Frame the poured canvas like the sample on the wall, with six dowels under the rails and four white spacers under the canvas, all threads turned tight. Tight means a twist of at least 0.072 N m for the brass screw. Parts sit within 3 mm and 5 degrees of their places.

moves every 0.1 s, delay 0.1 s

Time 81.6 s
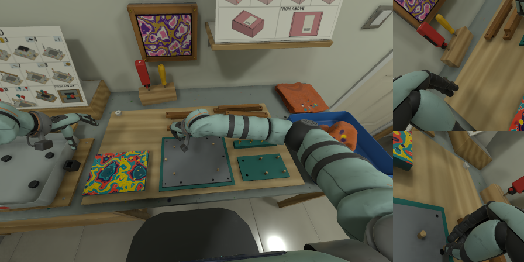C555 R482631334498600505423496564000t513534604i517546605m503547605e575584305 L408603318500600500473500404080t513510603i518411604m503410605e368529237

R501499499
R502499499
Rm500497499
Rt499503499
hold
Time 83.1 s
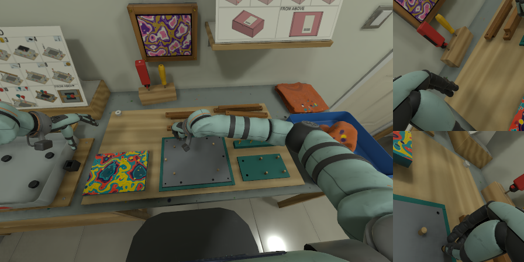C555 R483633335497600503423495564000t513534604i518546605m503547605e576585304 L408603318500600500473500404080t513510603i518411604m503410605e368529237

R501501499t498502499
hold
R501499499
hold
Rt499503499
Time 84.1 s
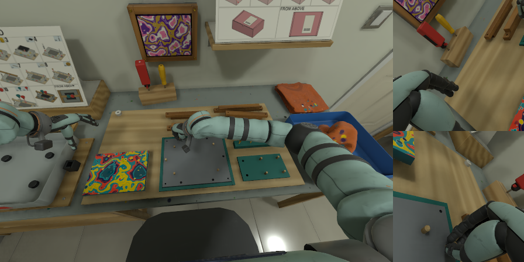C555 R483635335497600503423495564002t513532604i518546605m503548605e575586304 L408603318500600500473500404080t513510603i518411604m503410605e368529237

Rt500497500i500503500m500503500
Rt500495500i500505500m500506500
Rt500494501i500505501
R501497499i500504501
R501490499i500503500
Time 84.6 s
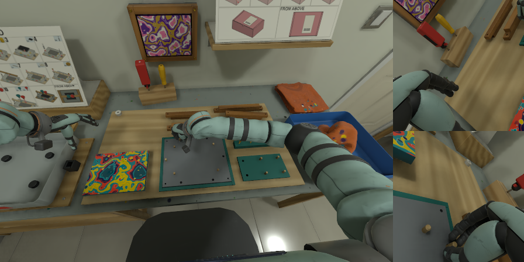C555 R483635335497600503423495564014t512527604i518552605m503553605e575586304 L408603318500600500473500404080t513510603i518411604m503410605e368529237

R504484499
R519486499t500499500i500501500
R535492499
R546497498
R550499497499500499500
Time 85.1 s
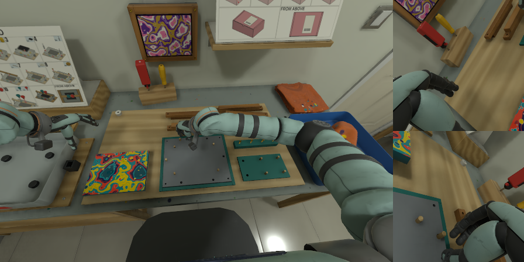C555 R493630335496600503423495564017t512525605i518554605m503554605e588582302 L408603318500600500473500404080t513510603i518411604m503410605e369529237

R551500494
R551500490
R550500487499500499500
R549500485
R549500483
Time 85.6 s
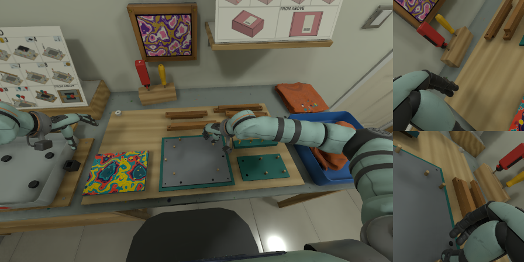C555 R521630330498600502423497564017t512525605i518554605m503554605e611574289 L408603318500600500473500404080t513510603i518411604m503410605e368529237

R548500480499500499500
R546500476
R544500474
R542501471499500499500
R541501469
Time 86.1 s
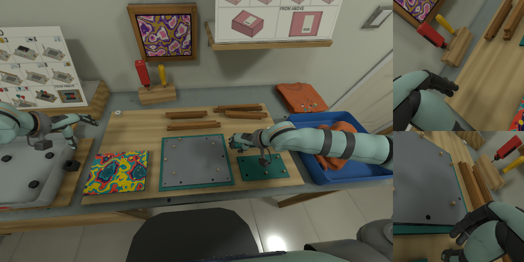C555 R546631318499600502423498564017t512525605i518554605m503554605e628560270 L408603318500600500473500404080t513510603i518411604m503410605e368529237

R538501466499500499500
R536500464
R532500467499500499500
R526501472
R515505483
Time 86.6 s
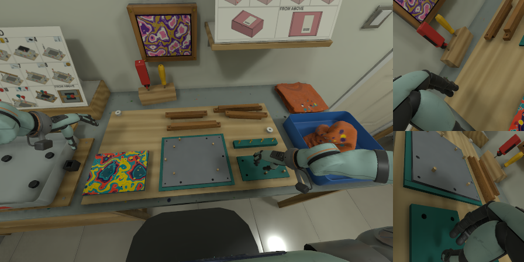C555 R566632299500600501423500564017t512525605i518554605m503554605e633542254 L408603319500600500473500404080t513510603i518411604m503410605e368529237

R505508494
R501506499
hold
hold
hold
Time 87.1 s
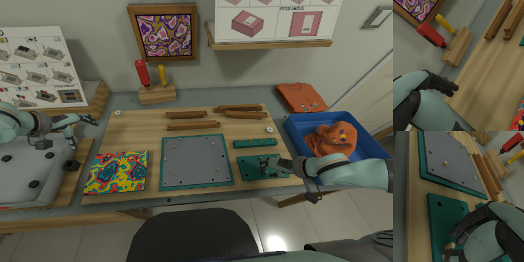C555 R568634298500600500423500564017t512525605i518554605m503554605e633543253 L408603318500600500473500404080t513510603i518411604m503410605e368529237

hold
R499499499 L500499499
hold
hold
hold
R500501500t500506500i500495500m500495500
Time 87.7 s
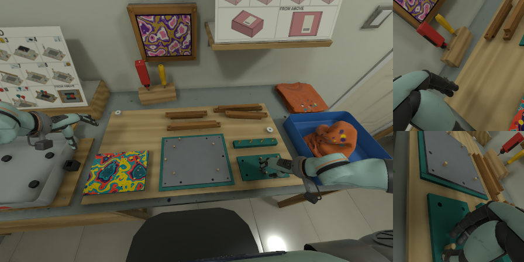C555 R568634298500600500423500564017t512525605i518554605m503554605e633543253 L408603319500600500473500404080t513510603i518411604m503410605e368529237

R501503500
Rt500506500i500495500m500494500
R500500499t500502500i500499500m500499500
Rt501506498i500496499m501498499
Rt500502500i500498500m500498500
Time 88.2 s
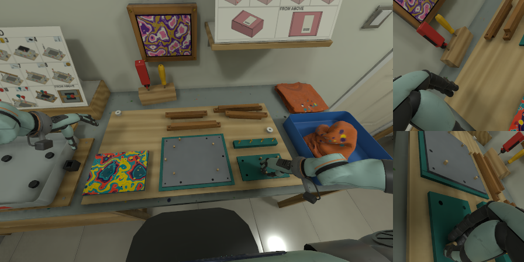C555 R568635298500600500423500564005t513532604i518549605m503549605e633545253 L408603319500600500473500404080t513510603i518411604m503410605e368529237

Rt500503499i500498499
R500498499t500506498i500497499m500498499
R500492499t501509496i500495498m501497498
R498486501t501507498i500496499
R485486508500501500500t500506498m500496499
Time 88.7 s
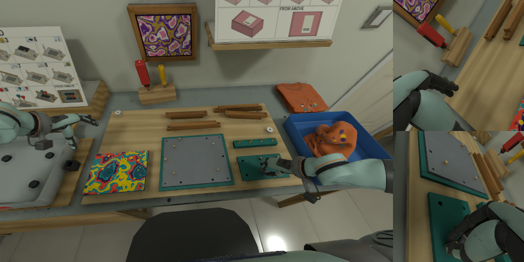C555 R567633298500600500423500564000t514535603i518546604m504548605e633542253 L408603319500600500473500404080t513510603i518411604m503410605e368529237

R471491515500503500500t500506498i499496499m500496498
R462495521501504501500t500507498e495535526
R456496522501504501500t500506498e489543532
R453496519501504500500t499504499i500498499m500497499
R451496515501504500500
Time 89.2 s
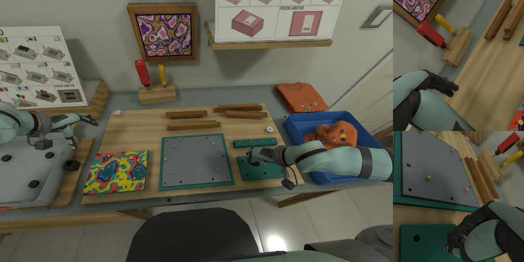C555 R549630308500600500427500569000t514535604i517545605m503547605e628562267 L408603319500600500473500404080t513510603i518411604m503410605e368529237

R450498509501504501500t499503499i500499499m500498499
R450498504502505501500t499503499
R450498498502505501500t499502499i500501500
R450498493501504501500
R452499486501504500500i500499500m501497499
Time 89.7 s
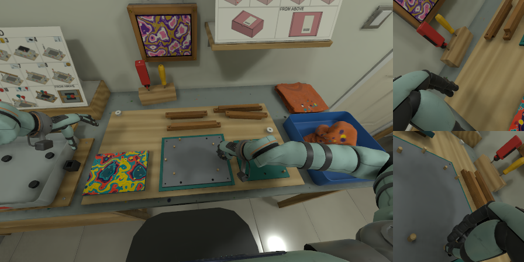C555 R521630311499600502433498575000t513535604i518546604m503547605e609586284 L408603318500600500473500404080t513510603i518411604m503410605e368529237

R454499480501505500500t499504499i500497500e451534517
R455498475501505501500t500505498i500496499m501496498
R458498472501504501500i500497499m500496498
R462499469501503500500i500499499
R466499468501503500500t499504499m500497499
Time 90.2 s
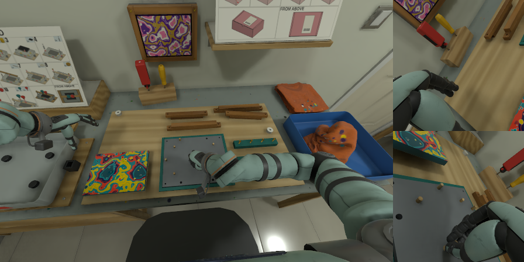C555 R497630299498600503440496580000t513535604i518545605m503547605e581604287 L408603318500600500473500404080t513510603i518411604m503410605e368529237

R474500473501503501500m500496499
R483502481t499505498i499497499e477512492
R492502490t499505498
R499500497500500500500t499504499i500498500
Rt499503499i500499500m501497498
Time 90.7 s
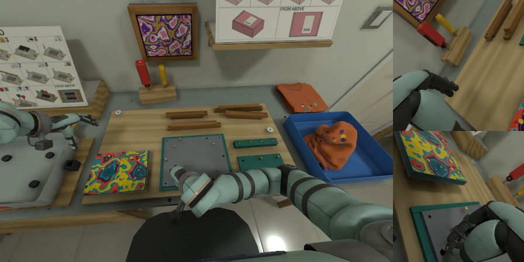C555 R486631289498600504443495582000t513535604i518545604m503547605e570611284 L408603318500600500473500404080t513510603i518411604m503410605e369529237

hold
Rt499502499i499500500
Rt499501500i500501500m500498499
hold
R502499499t499502499
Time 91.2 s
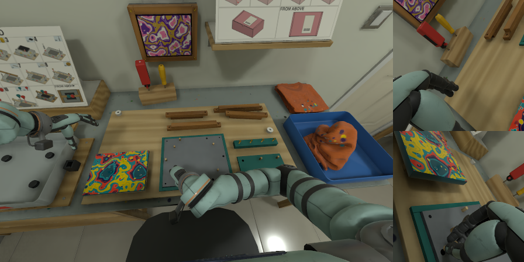C555 R486631289498600504443496582000t513534604i518546605m503547605e570611284 L408603318500600500473500404080t513510603i518411604m503410605e368529237

hold
Rt499502499
Rt499503499i500499500
Rt499504499i500498500m500497499
R502500499
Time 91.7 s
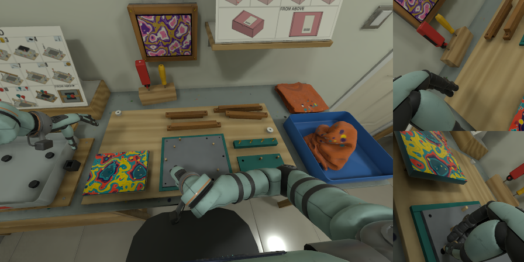C555 R486631289498600504443496582000t513534604i518546605m503547605e570611283 L408603318500600500473500404080t513510603i518411604m503410605e368529237

R503501499t499503499i500499500
R503502499t499502500
hold
R501501500t499502499i500500499m501498499
Rt499501499i500501500
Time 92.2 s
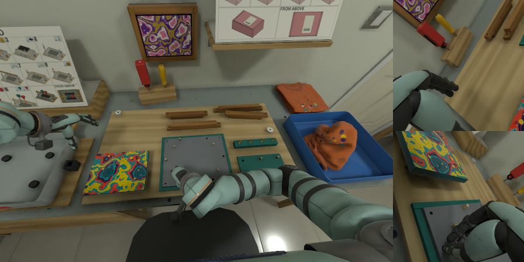C555 R487632289498600504443496582000t513534604i518546605m503547605e571611283 L408603318500600500473500404080t513510603i518411604m503410605e368529237

R501500500m500499499
R501500500
R501501500t500503499i499499499
R501502499
hold
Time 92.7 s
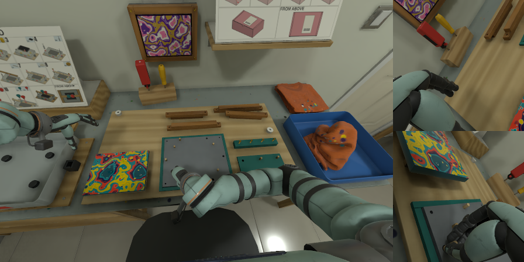C555 R487633289498600504443495582001t513533604i518547605m503547605e572611283 L408603318500600500473500404080t513510603i518411604m503410605e368529237

Rt500505499i500498500m501498500
Rt500506498i500497499m501497499
Rt500506498i500496499
Rt499505498i500497499
R501500499t500502500i500499500m500498500
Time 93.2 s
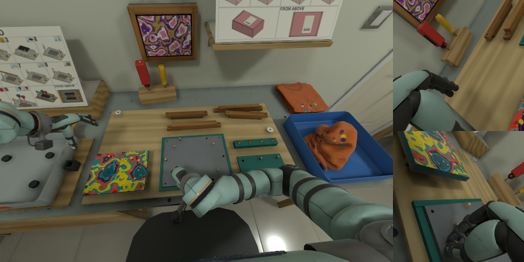C555 R487634289498600504443496582000t513535604i518546605m504547605e572611283 L408603318500600500473500404080t513510603i518411604m503410605e368529237

R501503499t500499500i500501500m499500500
R501503499i500501500m500501500
Rt500499500i500502500m500502500
Rt500498500i500503500m501503500
Rt500497500i500504500m500503500
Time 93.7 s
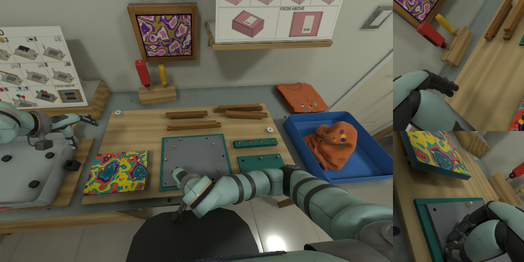C555 R487635289498600504443496582003t513533604i518548605m504549606e572611283 L408603318500600500473500404080t513510603i518411604m503410605e368529237

Rt500493500i500506500m500505500
Rt500493500
R501494499
R501485499
R508484505e504495505
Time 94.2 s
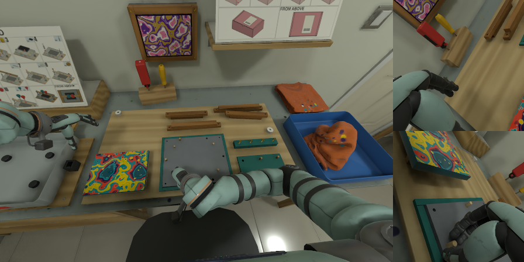C555 R487633289498600504443495582016t513525604i518554605m504554606e572611283 L408603318500600500473500404080t513510603i518411604m503410605e368529237

R520490517e522485511
R532496526e538478512
R539498530e547473509
R543500530499500500500
R545500527
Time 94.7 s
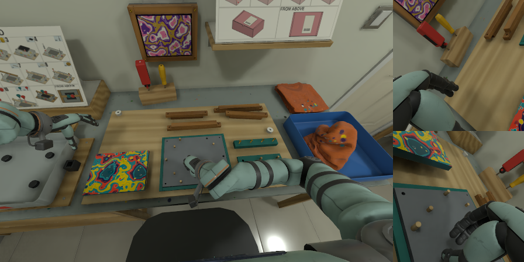C555 R504630302498600503443496582017t513525604i518554605m504554606e592599287 L408603318500600500473500404080t513510603i518411604m503410605e368529237

R547500523499500499500
R548500519
R549500516
R551500513
R552500509499501499500
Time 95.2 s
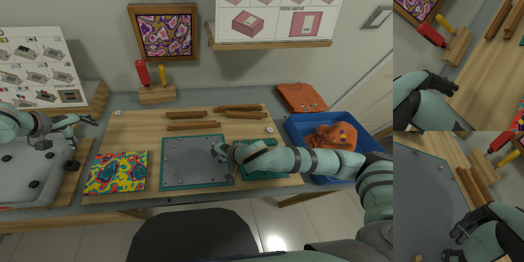C555 R527631312499600502442497582017t513525604i518554605m504554606e617580278 L408603318500600500473500404080t513510603i518411604m503410605e368529237

R552500505e532457475
R552500501
R552500497499500499500
R549500495
R543500494
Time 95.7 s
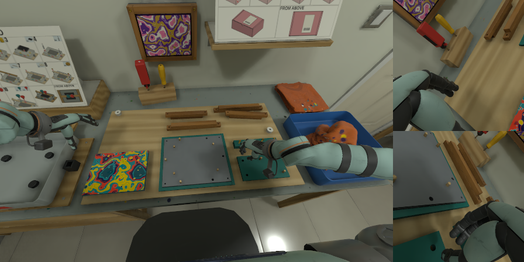C555 R558631314500600501443499582017t513525604i518554605m504554606e631556262 L408603318500600500473500404080t513510603i518411604m503410605e368529237

R530502495
R514507497
R503508499
hold
hold
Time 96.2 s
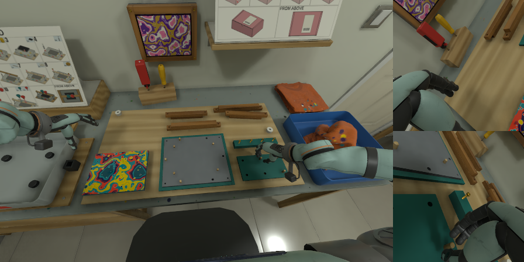C555 R566634313500600501443500582017t513525604i518554605m504554606e632552258 L408603318500600500473500404080t513510603i518411604m503410605e368529237

hold
hold
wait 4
R500501500t500504500i500497500m500494499
R501504501
Ri500497501m500495500
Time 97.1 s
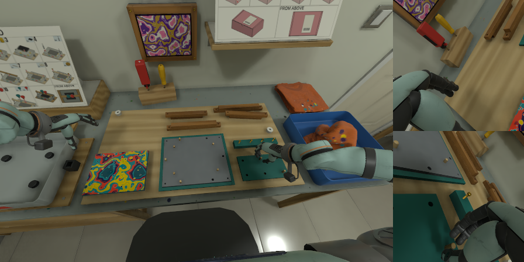C555 R566635313500600501443500582013t513526604i518553605m504551605e632553259 L408603318500600500473500404080t513510603i518411604m503410605e368529237

Rt500504500i500496500m500496500
Ri500495500
Rt500501500i500498500m500499500
Rt500503499i500497499m500498499
R500498499t500501500i500498500m499500500
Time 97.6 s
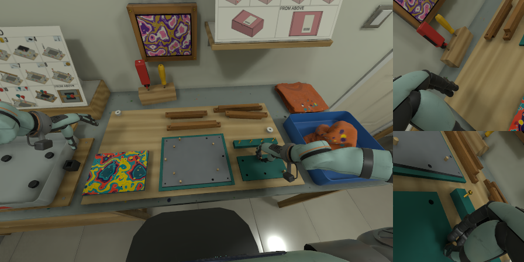C555 R566635313500600501443500582004t513530604i518548605m504547605e632553259 L408603318500600500473500404080t513510603i518411604m503410605e368529237

R500492499t500502500i500498500m500499500
R497485501t500505498i500496498m500498499
R484484506t500506498
R470486512t500504499i500498499
R459485517501500501500t500505499i499498500m500498499
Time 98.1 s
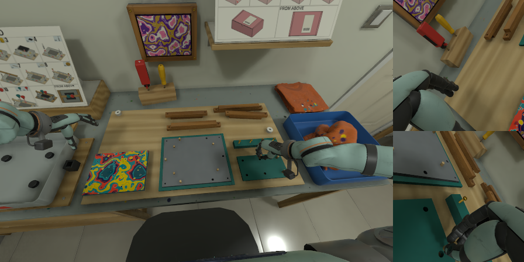C555 R562630315500600501443500582000t513533603i518545604m503546605e631555263 L408603318500600500473500404080t513510603i518411604m503410605e368529237

R454485520m500497499
R452491521501500501500
R452498520t500504499i500497499e470532539
R452503519502500501500e466530537
R453505520e463530533
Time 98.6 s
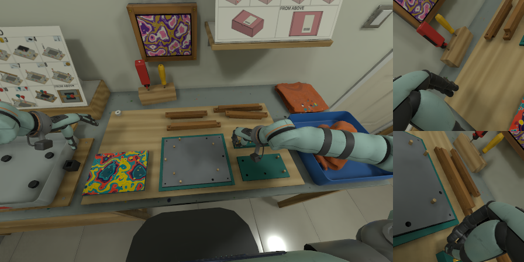C555 R536627326499600502443498582000t513533604i518545605m503546605e617572283 L408603318500600500473500404080t513510603i518411604m503410605e368529237

R454506520501500501500e461527530
R456504518501500501500t500503499i500498500m501498500
R465504514t500502499i500499500
R477504509501500501500
R489502504t499501500m500498499
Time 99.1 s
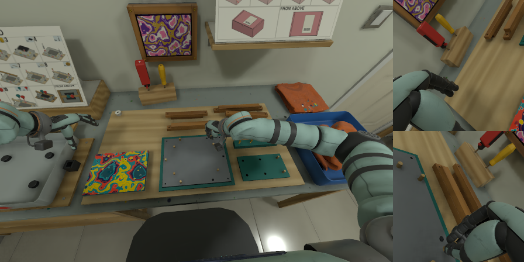C555 R513630336498600503443497582000t513533604i518545605m504546606e599582295 L408603318500600500473500404080t513510603i518411604m503410605e368529237

Rt499501500i500501500
Rt499500500
R502499499501500500500m500499499
hold
Rt500501500
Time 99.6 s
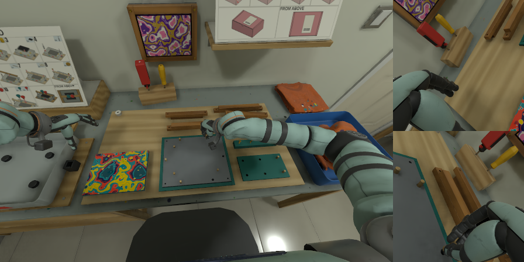C555 R512631337498600504443496582002t513531604i518546605m503545605e598583295 L408603318500600500473500404080t513510603i518411604m503410605e368529237

Rm500499500
Rt500502499i500499500
hold
R502499500
Rt500501500
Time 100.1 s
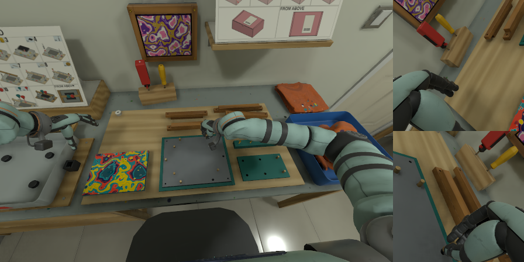C555 R512631337498600504443496582001t513532604i518546605m503546606e598583295 L408603318500600500473500404080t513510603i518411604m503410605e368529237

hold
Rt500502499
Rt500502499
R501499498501500502500t500501500
R502500498502500504500t500502500
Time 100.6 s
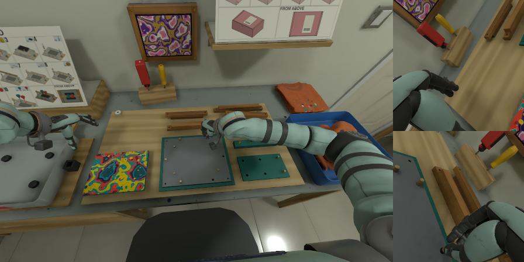C555 R512631337497600504443495582002t513532604i518546605m503546605e599583295 L408603318500600500473500404080t513510603i518411604m503410605e368529237

R502501499502500503500t500503499m500498499
R502501499t500502499
R501501500
R500501500t500501500m500499499
R500501500t500502500
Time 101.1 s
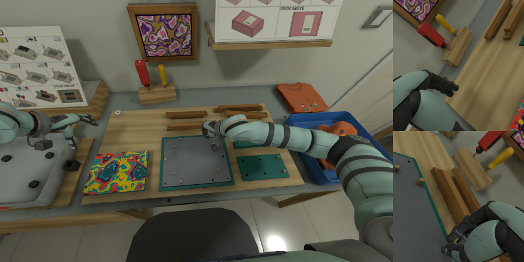C555 R513632337494600506443492582001t513532604i518546605m503545605e599585293 L408603318500600500473500404080t513510603i518411604m503410605e368529237

R501501500t500503499
hold
R501501499t500502500
Rt500501500
Rt500502499i499498499m501498499
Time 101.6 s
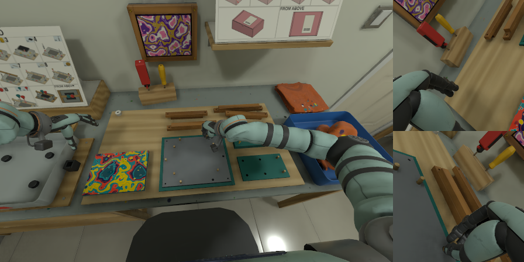C555 R513633337494600506443492582001t513532604i518546605m503546605e599585293 L408603318500600500473500404080t513510603i518411604m503410605e368529237

Rt500502499
Ri500499500m500498500
Rt500503500i500499500
R500500499t500502500m500499500
R500503499t500500499i500500499m500500499
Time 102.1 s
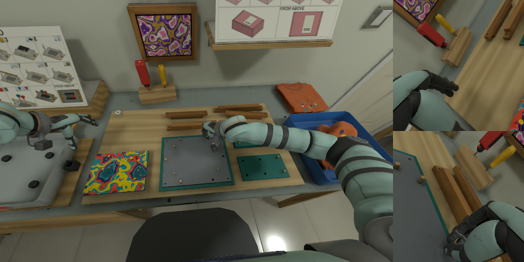C555 R513633337494600506443492582001t513532604i518546605m503545606e599585293 L408603318500600500473500404080t513510603i518411604m503410605e368529237

R501503499t500499499i500501499m500501499
Rt500498500i500502500m500502500
Rt500497500i500503500m500503500
Rt500497500i500503500m501503500
Rt500495500i500506500m500507500
